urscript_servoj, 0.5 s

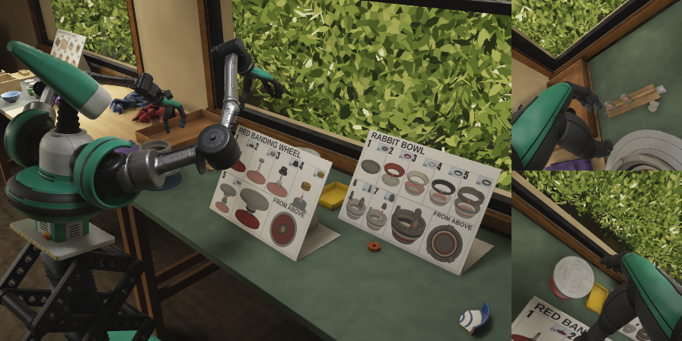R joints 121 55 -72 89 -104 95 -143, 581 -290 1153, 1 0 -100, 99 -12 1, 96, tips 15 -22 117, 21 117 119, 4 116 119, -13 117 115, -29 114 95. L joints 134 44 -112 110 77 -70 72, 559 124 980, -1 1 -100, -100 -6 1, 54, tips 15 -11 125, 24 -78 125, 6 -83 125, -10 -40 66, -21 -39 60. Torso joints 178. Base. Camera -593 -1348 1713, 65 61 -45, 66 -75 -6
servoj([2.1139, 0.9535, -1.2499, 1.5525, -1.8149, 1.6620, -2.4883]) # right
rq_move(0) # right
set_thumb([0.015, -0.022, 0.117]) # right
set_index([0.021, 0.117, 0.119]) # right
set_middle([0.004, 0.116, 0.119]) # right
set_ring([-0.013, 0.117, 0.115]) # right
set_little([-0.029, 0.114, 0.095]) # right
servoj([2.3412, 0.7647, -1.9551, 1.9216, 1.3406, -1.2203, 1.2576]) # left
rq_move(112) # left
set_thumb([0.015, -0.011, 0.125]) # left
set_index([0.024, -0.078, 0.125]) # left
set_middle([0.006, -0.083, 0.125]) # left
set_ring([-0.010, -0.040, 0.066]) # left
set_little([-0.021, -0.039, 0.060]) # left
set_torso([0.178])
set_base([0.000, 0.000, 0.0000])

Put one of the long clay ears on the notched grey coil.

servoj([2.1145, 0.9539, -1.2494, 1.5523, -1.8140, 1.6629, -2.4887]) # right
set_thumb([0.015, -0.023, 0.117]) # right
set_index([0.021, 0.119, 0.116]) # right
set_ring([-0.013, 0.116, 0.116]) # right
servoj([2.1400, 0.6798, -1.9942, 1.5985, 1.3123, -0.9441, 0.9571]) # left
rq_move(180) # left
set_thumb([0.015, -0.025, 0.125]) # left
set_index([0.024, -0.067, 0.125]) # left
set_middle([0.006, -0.068, 0.125]) # left
set_little([-0.021, -0.039, 0.059]) # left
set_base([0.000, 0.000, 0.0001])
